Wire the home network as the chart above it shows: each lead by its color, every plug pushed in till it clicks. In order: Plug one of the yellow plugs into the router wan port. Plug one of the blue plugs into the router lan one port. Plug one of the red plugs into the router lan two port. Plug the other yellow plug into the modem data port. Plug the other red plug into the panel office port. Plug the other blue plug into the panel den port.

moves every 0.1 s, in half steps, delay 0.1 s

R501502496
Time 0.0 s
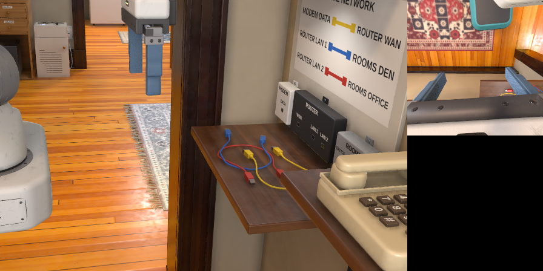C522 R477553433501600501467500595110e398462459

R503506496
R503514496e472512507
R500524498e470526509
R500534498e470538509
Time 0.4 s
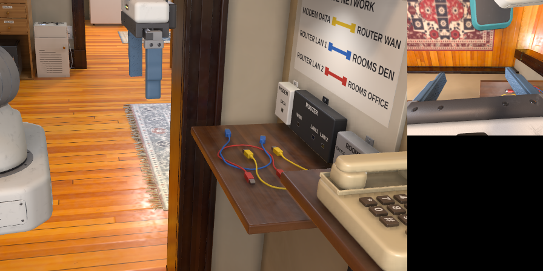C522 R477555433501600501467500595110e398463459

R500544498e472542507
R503552496e477542506
R503552496e477542506
R502548498e474542507
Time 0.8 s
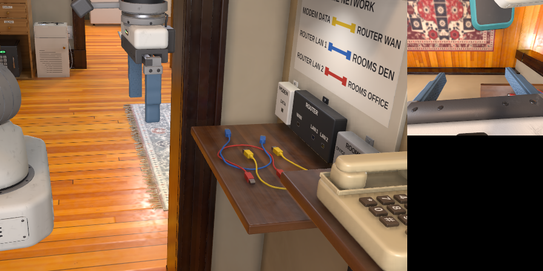C522 R477566433501600500467500595110e398473459

R500544498e472542507
R500540498e472542509
R501542496e472542509
R503544496e474542507
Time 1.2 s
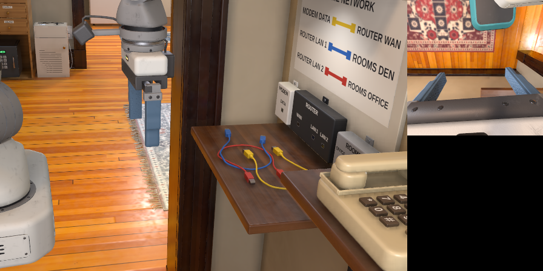C522 R477573433501600501467500595110e398480459

R502542498e474542507
R502542498e472542507
R500540498e472542509
R500542498e472542507
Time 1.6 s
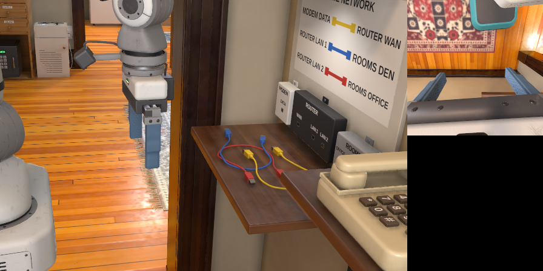C522 R477584433501600500467500595110e398491459

R501542496e474542507
R503542496e474542507
R502542498e474542507
R500542498e474542507
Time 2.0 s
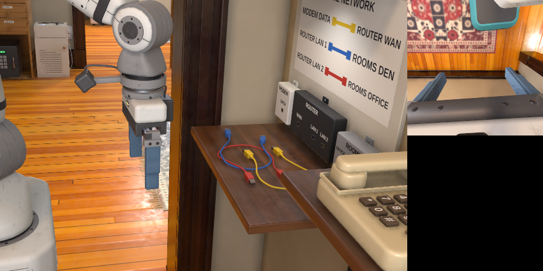C522 R477592433501600501467500595110e398500459

R500542498e474542507
R500542498e474542507
R502538498e474542507
R503530496e472542509
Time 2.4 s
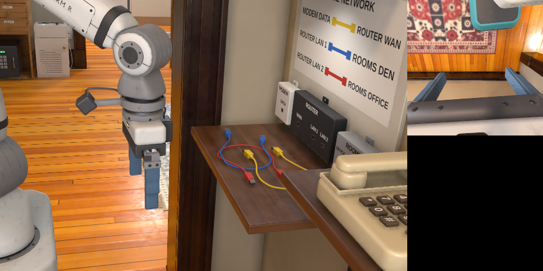C522 R477601433501600501467500595110e398509459

R501520496e472528509
hold
hold
R502504498
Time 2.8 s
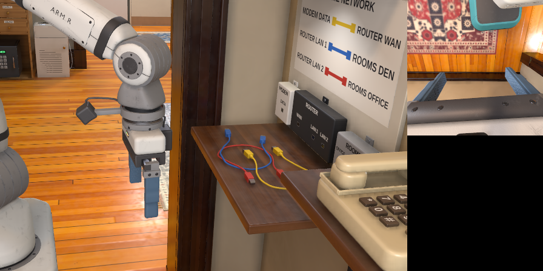C522 R477603433501600500467500595110e397512459

hold
hold
R509502508500496498460
R518502522503490496460
R531502540503482494460
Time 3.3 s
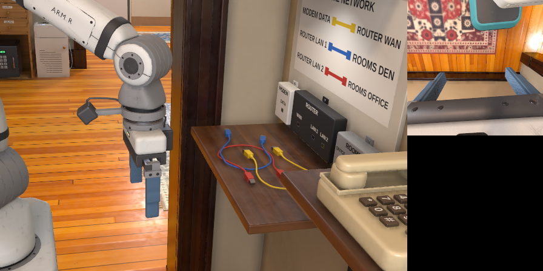C522 R478603434502600501465500594107e397512459

R545502555503476494460
R556502572503470493460
R562504581506466491460
R565506586508466489460
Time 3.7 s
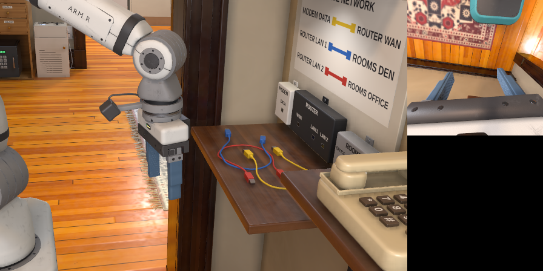C522 R488603448506600503448500585071e402512458

R567506588510466490464
R567508588510464492500
R567508590510464492500
R569506590510464492500
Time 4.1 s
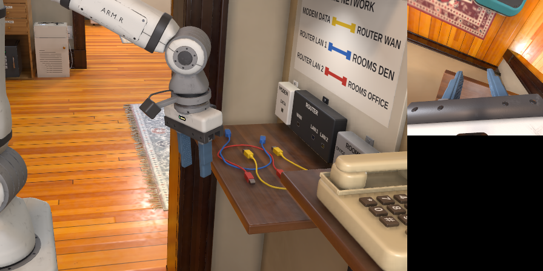C522 R500603465510599510430500571039e410513457

R569506588512464492500
R569508588511464494500
R567508588511464494500
R567506590511464494500
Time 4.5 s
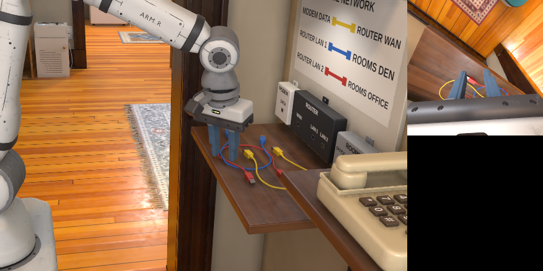C522 R517605487511597521412499547030e428516461

R567506590513464494500
R569508590513466496500
R569508588513466496500
R569508588513464498500
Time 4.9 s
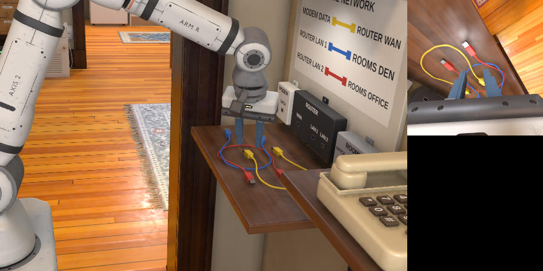C522 R531606507506595531402499522030e444523467

R567506588513464498500
R567508588513464498500
R562512583514466499500
R549526566512468500500
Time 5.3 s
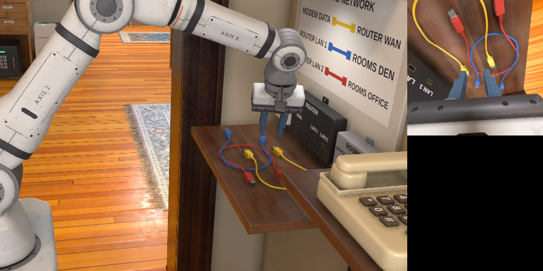C522 R545607527498592540400500495030e463535475

R532536547510470502500
R516534525510478502500
R507526507506486501500
R500514500
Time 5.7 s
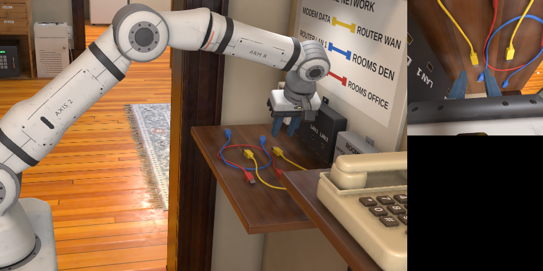C522 R551613536488589545403499476030e472545479

R500506498502498498500
hold
hold
hold
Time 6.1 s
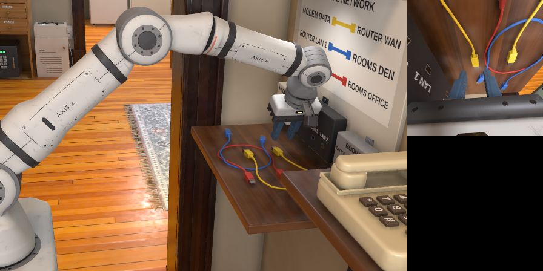C522 R551614536488588546404500474030e472545478

hold
hold
R501504496
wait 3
R500510498
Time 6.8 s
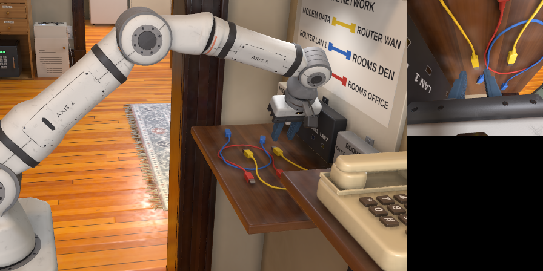C522 R551614536488588546404500474030e472545478

R500520500
R500532502500500502500
R499538504
R499536504
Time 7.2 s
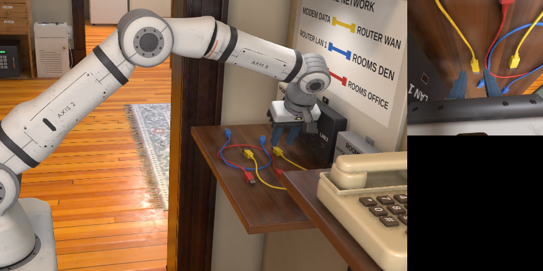C522 R551620537487588545404499474030e474546479

R499528504
R500522502
R500518500
hold
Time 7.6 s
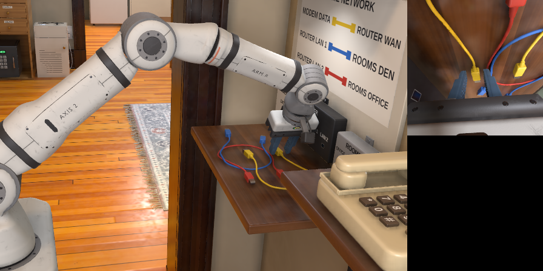C522 R551625537487588545404500474030e474548480

hold
R500506498500500500470
hold
hold
hold
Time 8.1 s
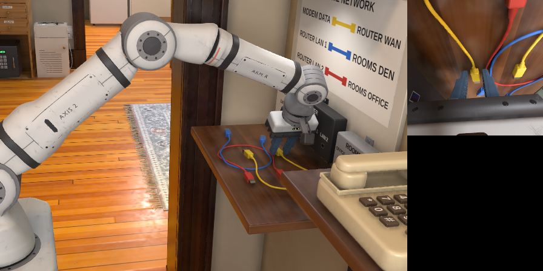C522 R550625537487588545404499474016e474547480

hold
hold
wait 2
R500494502
R495480503500502500500
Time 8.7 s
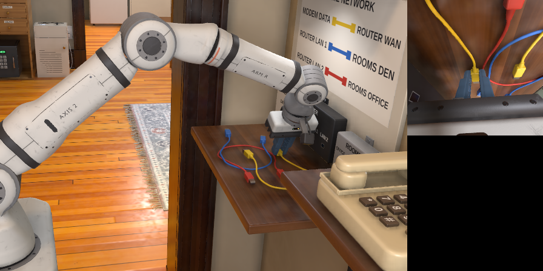C522 R550624537487588545404499474014e474547480

R488460508500508500500
R486446512500514498500
R490456510500524498500
R497478507500532500500
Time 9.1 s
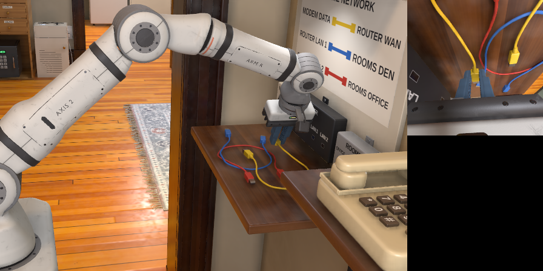C522 R548615540492588546402500481014e468541480

R500492508500536502500
R500496508500536500500
R501498506500536500500
R503498505500536500500
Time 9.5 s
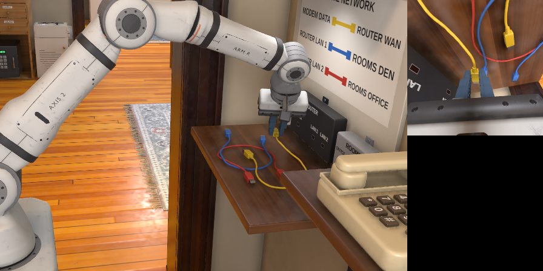C522 R548613542504588547400500508014e462536479

R503500507500536500500
R503498507500536498500
R503498507500536498500
R503500507500536500500
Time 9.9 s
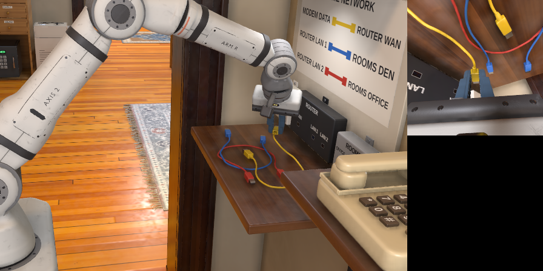C522 R548612544516588544406500535014e457533480

R501500506500536500500
R503498507500536500500
R503498505500536500500
R503500505500536500500
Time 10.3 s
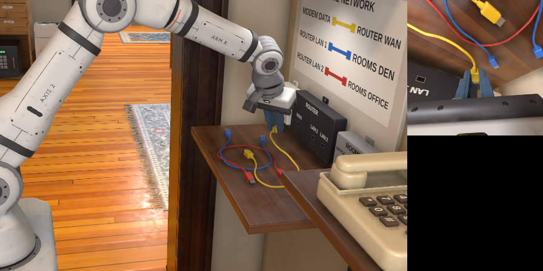C522 R549612545528588538420500559014e454531482

R501500506500538500500
R501498506500538500500
R503498507500536500500
R503500505500536500500
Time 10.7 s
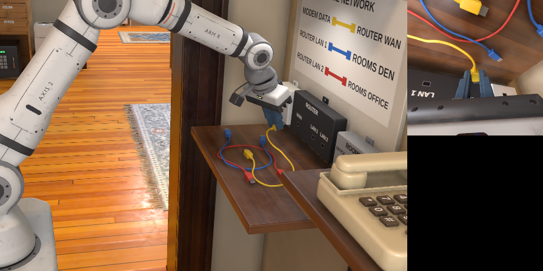C522 R549611547537588529439500579014e451530485

R503500505500536500500
R505498505500536500500
R507500505500534500500
R509504504500530500500
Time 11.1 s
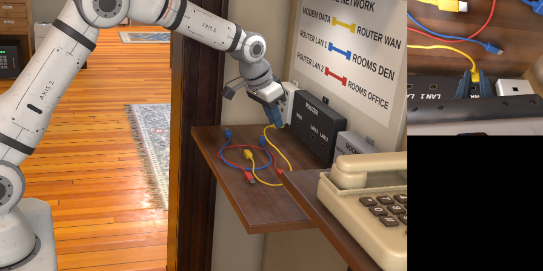C522 R550611549543589518462500593014e451531488

R508506501500522500500
R508504500500514500500
hold
hold
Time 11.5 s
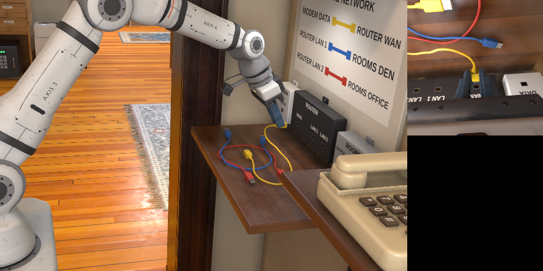C522 R551611550545589511476500597014e452532490

hold
R500502498
R504502499502502500500
R510502500
R512502500
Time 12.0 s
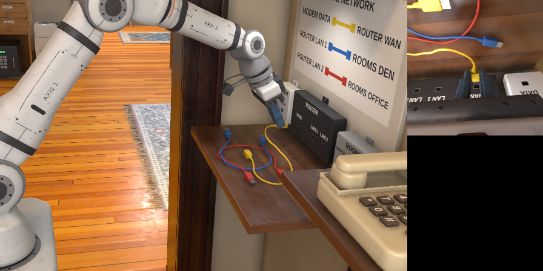C522 R552611550545589511477499597014e453533491

R512502500
R510500500
R511500498
R511502498
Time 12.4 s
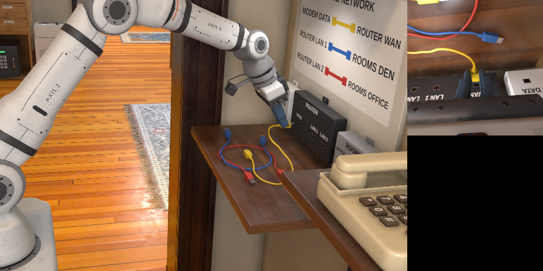C522 R554611551545589511477499597014e454534491

R510504500
R512502500
R512500500
R510502500
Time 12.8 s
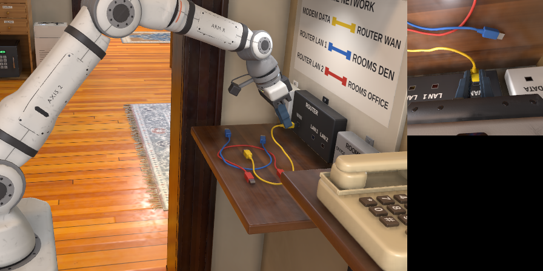C522 R557611551545589511477499597014e456536492

R512502500
R514502501
R514502501
R516502501
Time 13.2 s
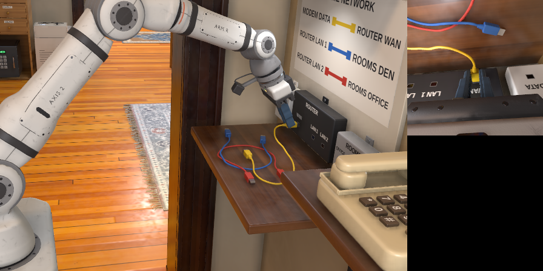C522 R558611551544589511477499597014e458537492

R518504501
R520504502503500496500
R516504501
R520504504
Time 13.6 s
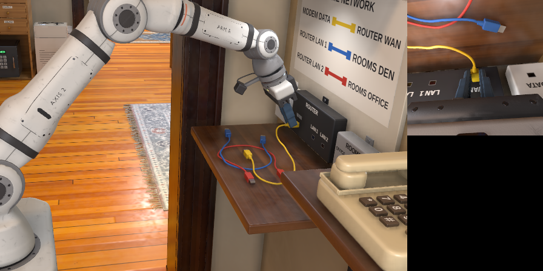C522 R559611552544589511477499597014e459538493

R504504499500500500500
R504504499501500496500
hold
hold
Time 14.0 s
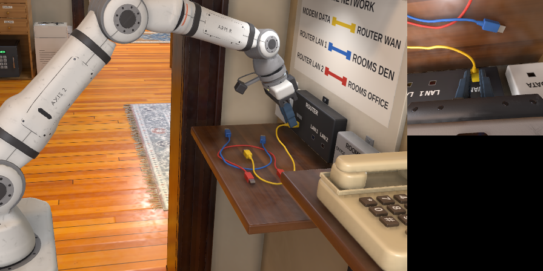C522 R559611552544589511477499597014e458538493

hold
hold
R500504498
R496504497
R496504497500500498500
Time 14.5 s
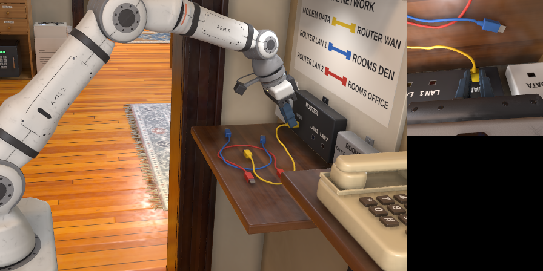C522 R559611552545589511477499597014e458538493

hold
R496502497
hold
R500500498500500500500
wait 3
R498500498500500500516
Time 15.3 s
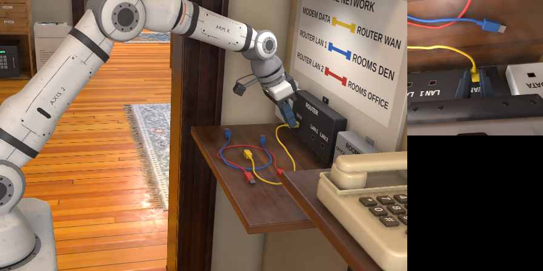C522 R559611552546588511477499597014e458537492

hold
hold
R501502496
hold
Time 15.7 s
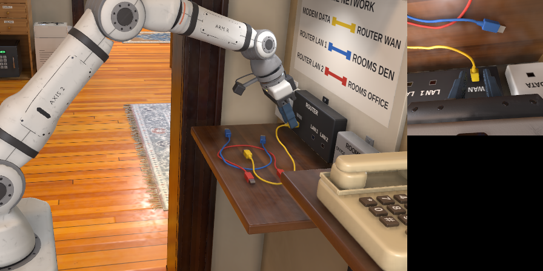C522 R559611552546588511477500597030e457537492

R494496497
R485486495
R475474491500494502500
R467466490499486504500
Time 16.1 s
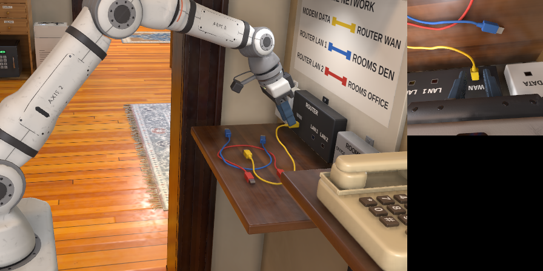C522 R556608551545588512475500597030e455534491

R471476491499476504500
R479494492497468504500
R487508495495464503500
R486510497495464503500
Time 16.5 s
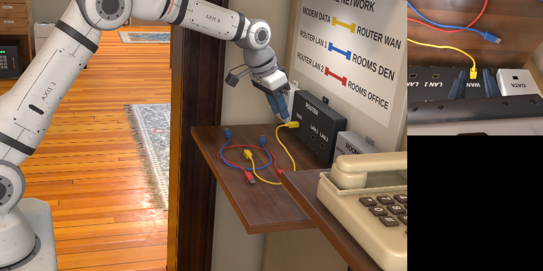C522 R551605550540590519455501589030e452531487

R487510495497464504500
R487510493497464504500
R487512495495464503500
R487510495495464503500
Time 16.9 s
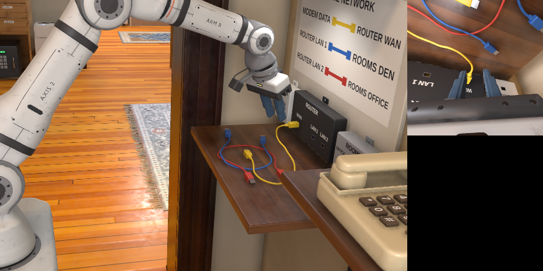C522 R548606550532591526432502574030e452531486

R487512495495464503500
R487510493496464501500
R487510495494464501500
R487510495494466501500
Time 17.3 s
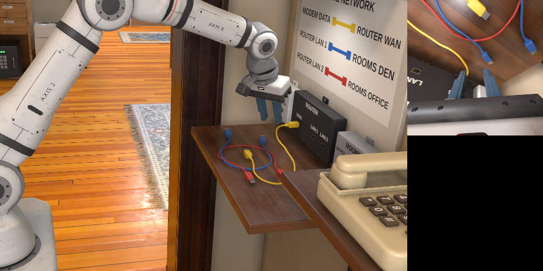C522 R545608549523592530415504553030e453531485

R486512497496466501500
R488514498496464499500
R492518500496466499500
R493522503496470499500
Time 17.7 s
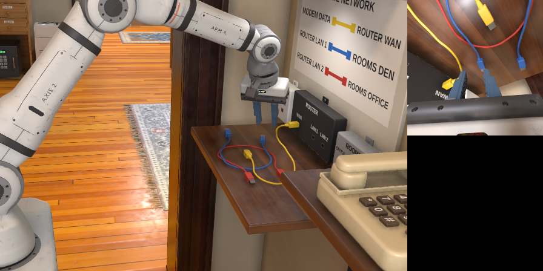C522 R542611549516593532404506529030e455532485

R497522506498478502500
R499518504498486500500
R502512502
hold
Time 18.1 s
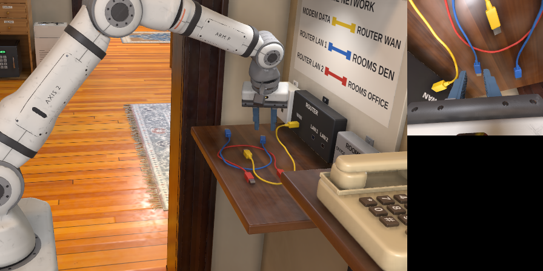C522 R542614550512594532402507517030e457534486

hold
R502508502
R500516508498500502500
R501528514498498502500
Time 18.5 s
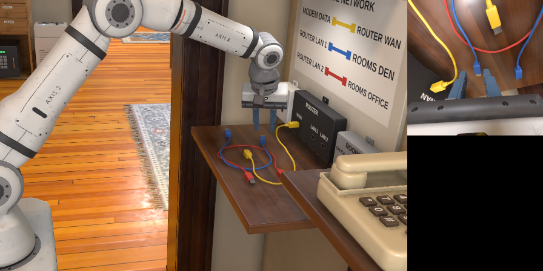C522 R542616552512594531402507517030e458535487

R503536519498498502500
R501534514
R500530508498500500500
R502522502
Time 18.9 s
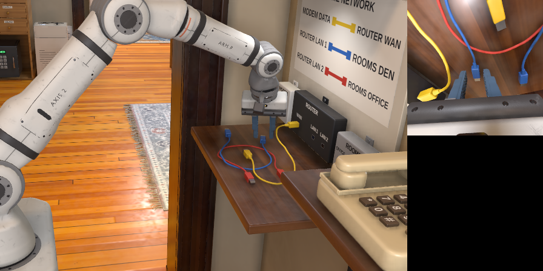C522 R542623555511595530402506516030e460538490

R502518500
hold
R498504498
R498502498500500500470
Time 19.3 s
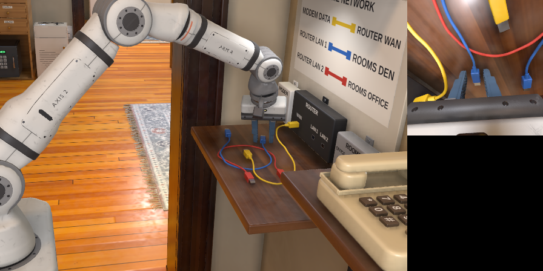C522 R542625555511595530402507516030e461539491

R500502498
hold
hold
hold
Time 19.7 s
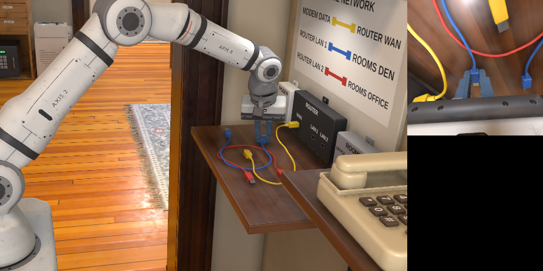C522 R542625555511595529402507516014e461539491

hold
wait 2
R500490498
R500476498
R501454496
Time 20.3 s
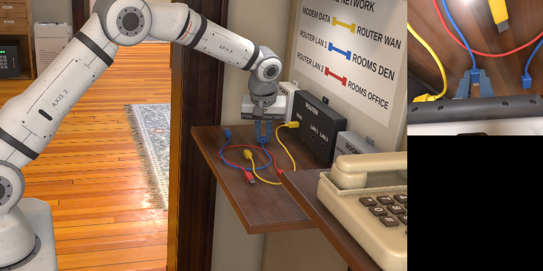C522 R542623556511595529402506516014e460538490

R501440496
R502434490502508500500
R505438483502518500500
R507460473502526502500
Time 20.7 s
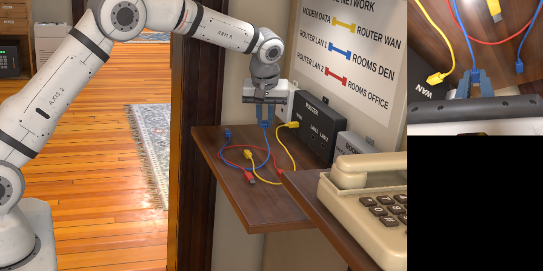C522 R543610554512595530402506520015e457535488

R510482469500532502500
R512498468500536502500
R512502468502536502500
R511502465502536502500
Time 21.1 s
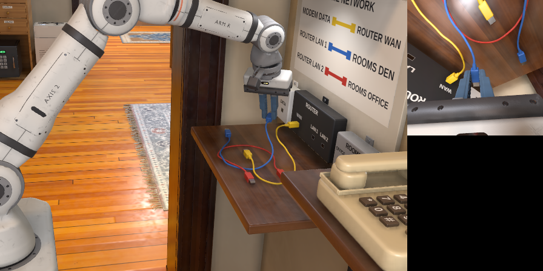C522 R545606548518595526410505544014e455533485

R511502465502536502500
R511502465502536502500
R513502466502536502500
R512502468502534500500
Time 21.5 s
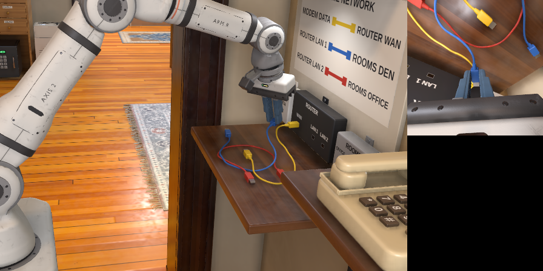C522 R547606541523595522425502567014e454531483

R510502467502534500500
R511502465502536502500
R513502466502536502500
R513504466502536500500
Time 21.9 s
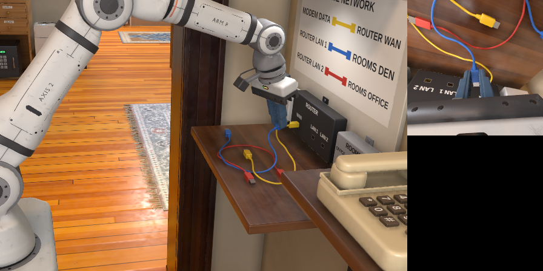C522 R549606535526595517443501582014e453530482

R512506468502536500500
R519514475502532500500
R526524482502528500500
R524528492502520500500
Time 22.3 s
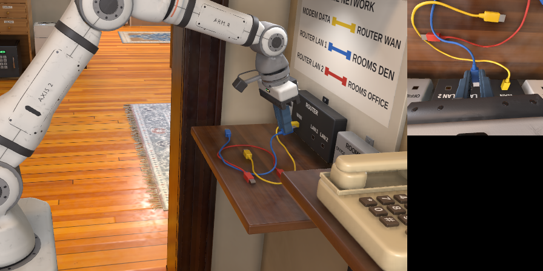C522 R553608529530595511469499595014e455531481

R519522497500510500500
R510514500
hold
hold
